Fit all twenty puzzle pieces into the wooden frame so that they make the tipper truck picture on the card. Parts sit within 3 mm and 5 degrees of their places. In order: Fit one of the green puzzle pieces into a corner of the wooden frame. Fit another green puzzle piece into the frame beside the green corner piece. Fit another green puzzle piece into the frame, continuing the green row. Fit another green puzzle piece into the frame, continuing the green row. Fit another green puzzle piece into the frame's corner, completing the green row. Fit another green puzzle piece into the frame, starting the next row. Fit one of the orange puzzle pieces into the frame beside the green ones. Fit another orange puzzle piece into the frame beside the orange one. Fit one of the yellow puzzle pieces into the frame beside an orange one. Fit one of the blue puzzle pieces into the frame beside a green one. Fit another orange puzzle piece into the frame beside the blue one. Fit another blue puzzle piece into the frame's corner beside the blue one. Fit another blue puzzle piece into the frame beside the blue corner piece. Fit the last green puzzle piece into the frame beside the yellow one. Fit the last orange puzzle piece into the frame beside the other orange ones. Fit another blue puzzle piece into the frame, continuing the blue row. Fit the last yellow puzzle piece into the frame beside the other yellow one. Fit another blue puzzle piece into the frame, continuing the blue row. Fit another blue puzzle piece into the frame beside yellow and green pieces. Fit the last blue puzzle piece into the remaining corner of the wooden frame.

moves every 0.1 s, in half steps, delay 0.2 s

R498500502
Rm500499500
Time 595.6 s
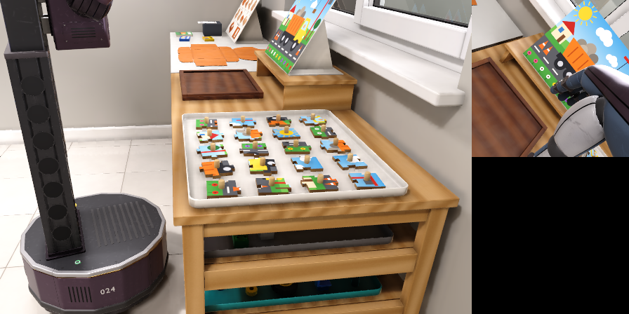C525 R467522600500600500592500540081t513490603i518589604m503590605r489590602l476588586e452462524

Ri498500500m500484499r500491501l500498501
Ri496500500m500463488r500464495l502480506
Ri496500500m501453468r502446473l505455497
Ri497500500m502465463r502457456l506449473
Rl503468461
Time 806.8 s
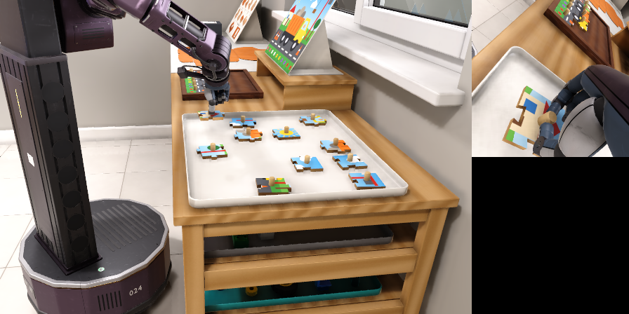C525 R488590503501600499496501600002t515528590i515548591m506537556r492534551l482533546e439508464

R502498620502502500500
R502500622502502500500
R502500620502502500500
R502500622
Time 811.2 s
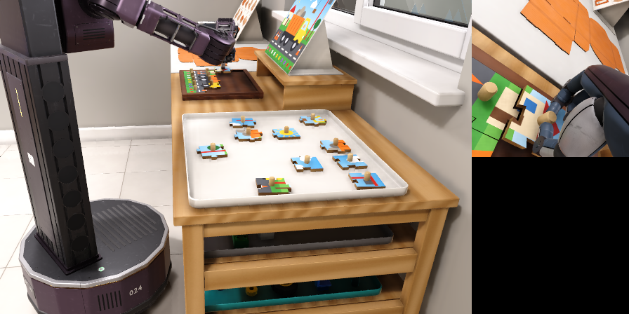C525 R491596648502600504501496600003t515528590i516548591m506538554r492535549l482534545e485558557

hold
hold
hold
R496502502
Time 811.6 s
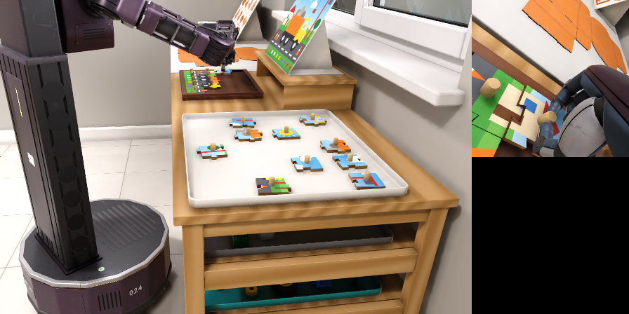C525 R491598648501600504501496600003t515528590i516548591m506538554r492535549l482534545e485559557

R494506502500498500500t500503499r500501499l500500499
R494506502t500501500i500499500r500500499l500500499
Rt500499500i500501500r500499500l500500501
R498500500t500497500i500503500r500500501l500500501
Rt500495500i500505500
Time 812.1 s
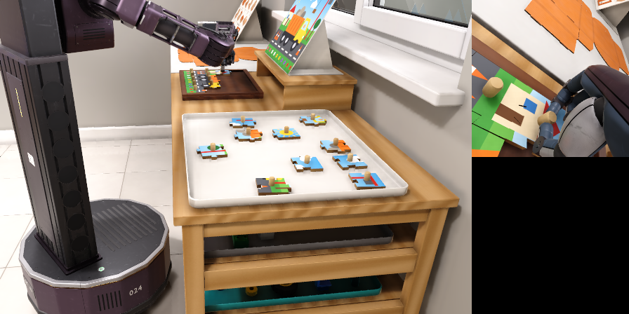C525 R491599648501600504500496600003t515527590i516548592m506538554r492535548l482534544e485559557

Rt500493502i499509500m500499504r500500503l500500501
Rt500497500i499506500m500499506r500499504
Rm500499506r500499504l501498503
Rm500500504r500500504
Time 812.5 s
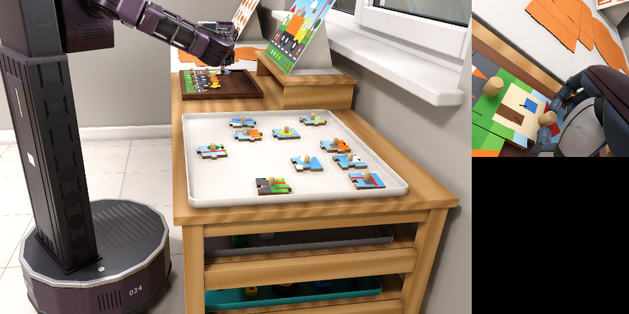C525 R491599648501600504500496600012t515521591i515555592m506537556r492535551l482534545e485559557

Rr500500502l501499503
R498496500m500500502r500500502
R498480500
R498462496l500500501
R506454468
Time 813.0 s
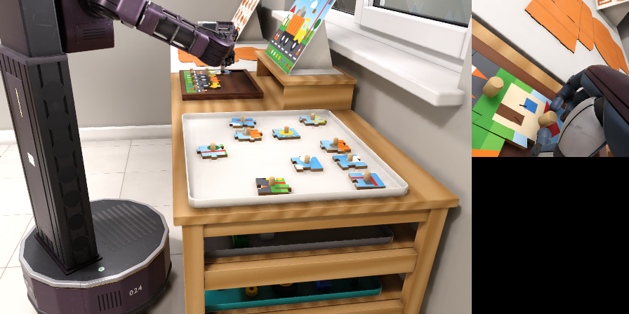C525 R491599648501600504500496600012t515522590i515557592m506537562r492534555l482533549e485559557

R514458437500502500500
R522470407500504500500
R523482391498504500500
R523492383498506502500e511478384
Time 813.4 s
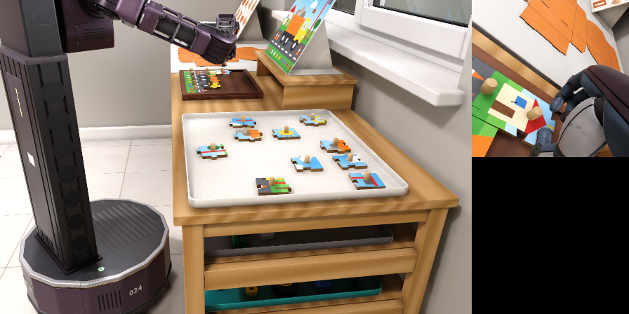C525 R492591642502600504501496600012t515522590i515557592m506536562r492534556l482532550e488556552

R523496383498508502500
R525498381498510502500
R525500381498512500500
R525500381498514500500
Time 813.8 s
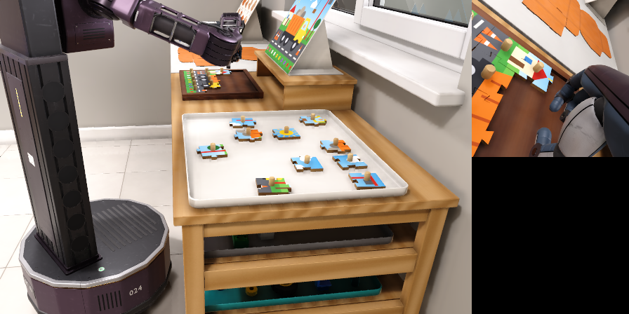C525 R498589620502600503505497600012t515522590i515557592m506536562r492534556l482532550e490552530

R523500381500514500500
R521500381500516502500
R521500383498520502500
R521500385498524502500
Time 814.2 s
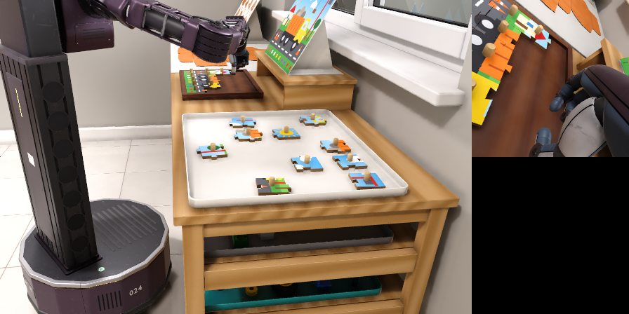C525 R503589596502600503514497599012t515522590i515557592m506536562r492534556l482532550e486545507

R521500385498526500500
R519500383498528500500
R517500381498532502500
R517498383500536502500
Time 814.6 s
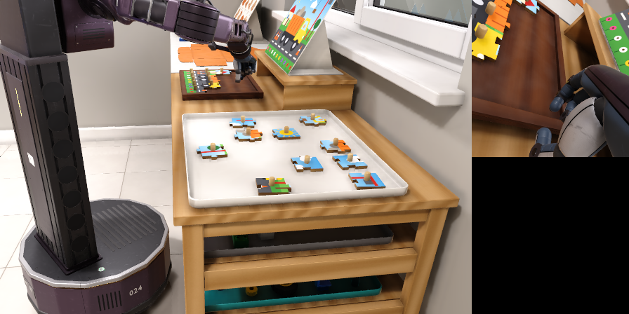C525 R508589572502600502530497595012t515522590i515557592m506536562r492534556l482532550e478529489

R517500383500540500500e450424467
R515500385500546500500e450440471
R513500385498552502500e448456471
R511500386498558502500e442474466
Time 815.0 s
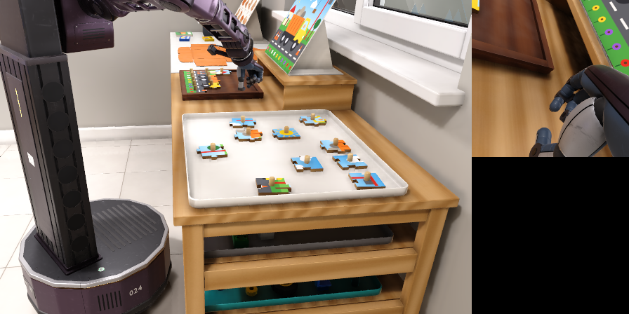C525 R512589548502600502552498585012t515522590i515557592m506536562r492534556l482532550e468511480

R509500390498564500500
R504500400500568500500
R502498410500570500500
R499500422498570500500
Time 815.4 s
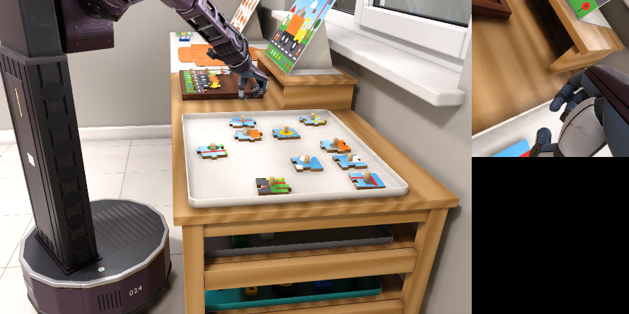C525 R514589524502600501581498559012t515522590i515557592m506536562r492534556l482532550e457505473

R496500432498570502500
R496500440498570502500
R493500449500568500500
R493502457500566500500
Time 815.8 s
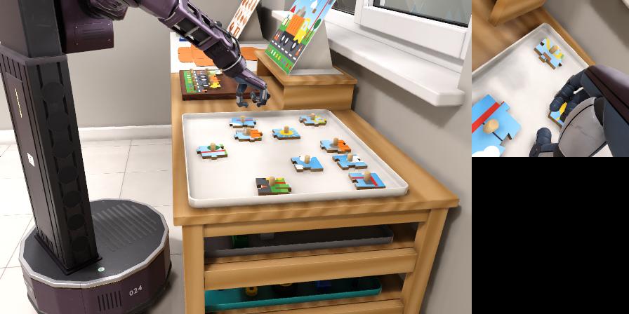C525 R514589507501600500599499513012t515522590i515557592m506536562r492534556l482532550e447509467

R490506465500562502500
R492514473498554502500
R493522480498544500500
R495526488500532500500
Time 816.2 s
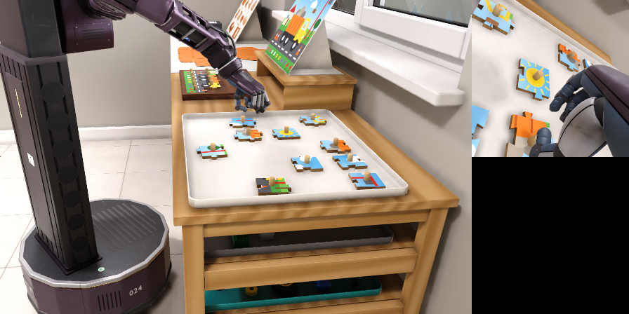C525 R513589498501600501595499468012t515522590i515557592m506536562r492534556l482532550e445512466

R496526494500520500500
R496518498500510502500
hold
hold
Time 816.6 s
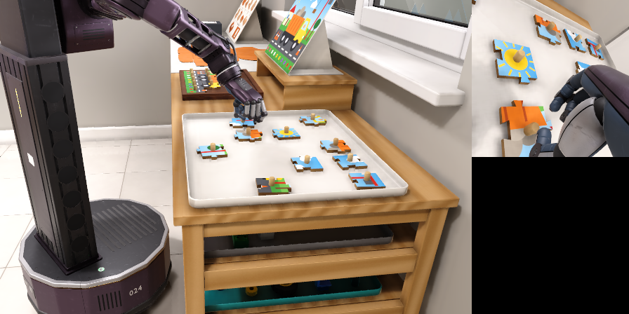C525 R512594494501600500584500446012t515522590i515557592m506536562r492534556l482532550e449515467

hold
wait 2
R502500504
hold
hold
